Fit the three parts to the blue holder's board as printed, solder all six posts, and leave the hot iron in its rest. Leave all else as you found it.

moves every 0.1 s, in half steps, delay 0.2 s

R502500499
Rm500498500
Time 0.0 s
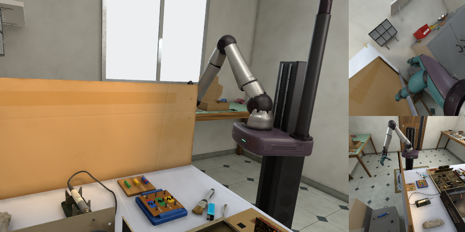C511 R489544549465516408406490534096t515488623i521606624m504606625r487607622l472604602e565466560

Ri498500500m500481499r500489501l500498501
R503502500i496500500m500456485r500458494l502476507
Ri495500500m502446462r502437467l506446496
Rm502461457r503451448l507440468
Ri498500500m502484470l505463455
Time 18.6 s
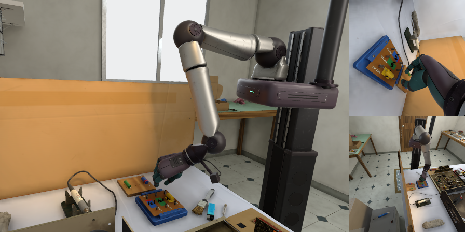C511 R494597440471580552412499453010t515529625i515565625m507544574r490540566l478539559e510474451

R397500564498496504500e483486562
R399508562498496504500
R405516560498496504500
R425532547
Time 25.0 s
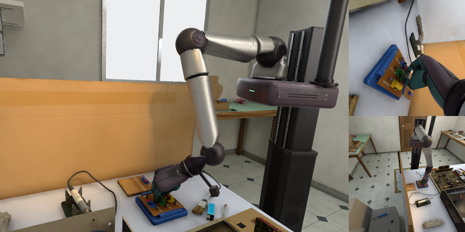C511 R495605431471580552413500451001t513535624i516559626m507543567r490542560l479541554e512480446

Rt501496500i500504500
hold
Rm500500502r500500502l500500502
Rt501500500m500501503l500498503
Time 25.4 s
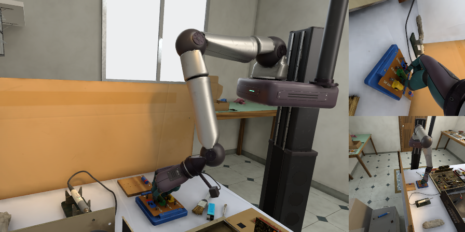C511 R495605431471580552413500451007t513531625i516562626m507543567r490542560l479541554e512481446

Rm499501504r500500502l500499504
Rm499500502r500500502l500499503
Rt501500500m500500502r500500502
Rm500500502r500500502
Rm500500502l501500501
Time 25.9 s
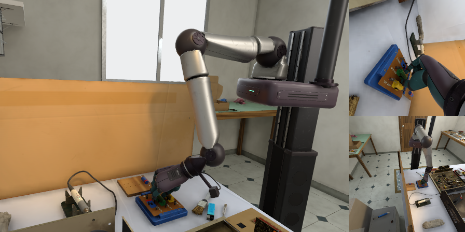C511 R495605431471580552413500451008t514530625i516563626m506544571r490542563l478539558e512481446

Rm500500502r500499501
R501496502r500499501
R501478504498504501500
R499458506497510500500r500499501
R494450512490528500500
R491454517484544500500t500499500i499501500
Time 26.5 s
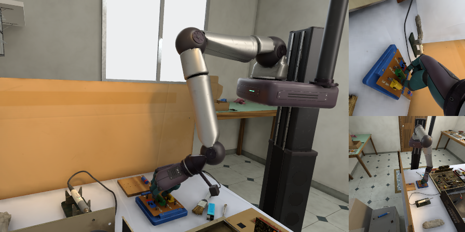C511 R495603431471580552412499452008t515530625i516563626m506544574r490541565l479539560e512480446

R486468524480556501500e482480548
R487482526480560501500
R486492527478562502500
R486494527478562502500
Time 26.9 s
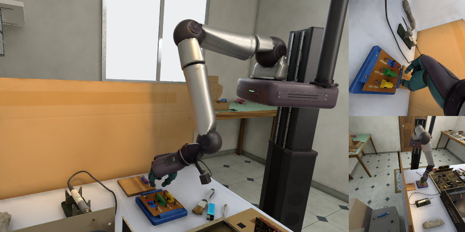C511 R493595434485585550403496478009t515530625i515564626m506544574r490540566l479539560e510473452

R487496528478562502500
R487496528478562502500
R488496527480562503500
R488496527481562505500
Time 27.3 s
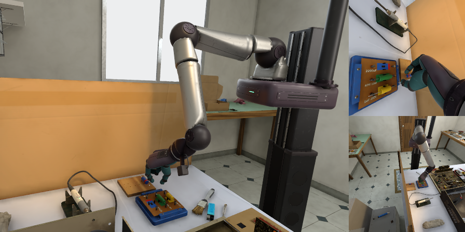C511 R491594438502592540402495517010t515529625i515564626m506544574r490540566l479539560e507473460

R490496529482562509500e491510543
R490498529483562511500e492510542
R492500529486562514500e493514536
R491500527488562517500
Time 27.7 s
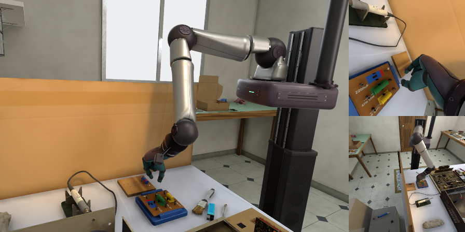C511 R489594442511596526416495554010t515529625i515564626m506544574r490540566l479539560e505474468

R492500529489562519500
R493502526489562519500
R494500528491562520500
R493500526491562520500
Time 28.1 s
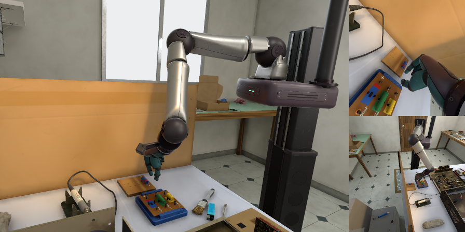C511 R488594447509599514444493583010t515529625i515564626m506544574r490540566l479539560e504477474

R493500526492562519500
R493502526492562519500
R494502525498562520500
R494504525501562520500
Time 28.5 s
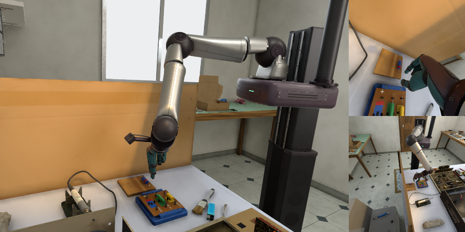C511 R485593451499600506486494599010t515529625i515564626m506544574r490540566l479539560e504480480

R493504523505562519500
R493506523508562519500
R492506522511562520500
R493506521512562518500
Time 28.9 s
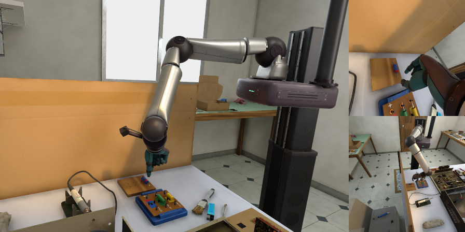C511 R484594456490599511526492596010t515529625i515564626m506544574r490540566l479539560e504484481

R493506521512562518500e504530505
R493508521509562518500
R490510523511562520500
R491516520511560517500
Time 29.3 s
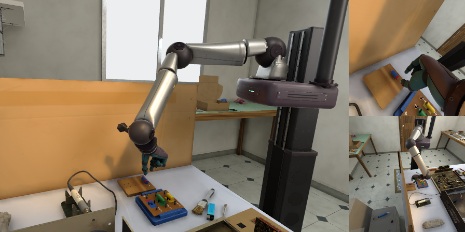C511 R482595459485596522558491581010t515529625i515564626m506544574r490540566l479539560e504488480

R492534516508548514500
R497548512506536511500
R499540508
R501520504502508503500
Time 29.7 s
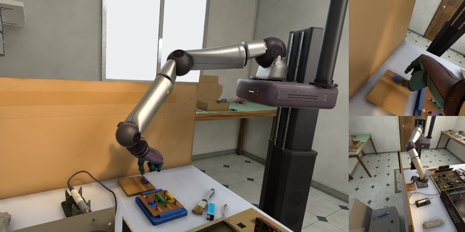C511 R480599463485593533583494556010t515529625i515564626m506544574r490540566l479539560e505494481

hold
hold
hold
hold
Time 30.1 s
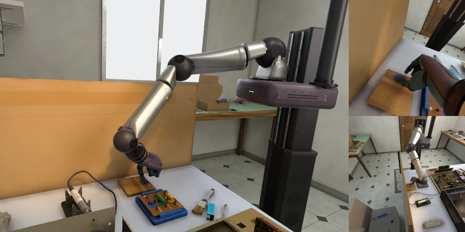C511 R480602463485592535586494551010t515529625i515564626m506544574r490540566l479539560e506499479

hold
R501512502
R500522503
R501528502
R501526502498500501500
R501522502
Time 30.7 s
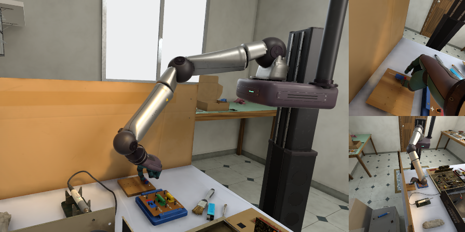C511 R480605464485592535586494551010t515529625i515564626m506544574r490540566l479539560e506501479

R501518502
R501512502
hold
Ri500500499
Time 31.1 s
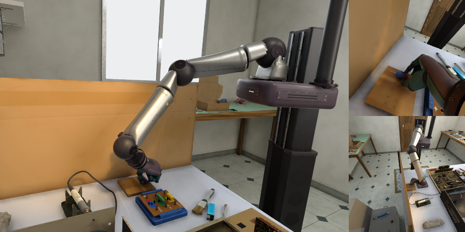C511 R480608463485592535586495551009t515530625i515564626m506544574r490540566l479539560e507504477

Rt499505500i501493500
Ri501494500
Rt499505500i501494500
Rt499502499i500496499
Rt499506498i501492497m500500499r500500499l500500499
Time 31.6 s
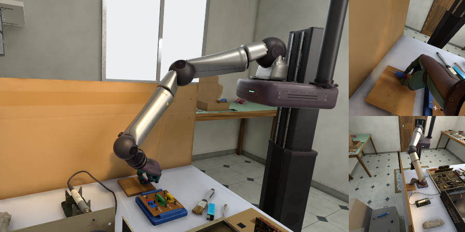C511 R480608463484593535586495551005t516532625i516560626m506544574r490540566l479539560e507504477

Rt500510497i502488496m500500497r500500497l500500497
Ri502490497l501500497
Rm500500497r500500497
Rm500500497r500500497l501501497
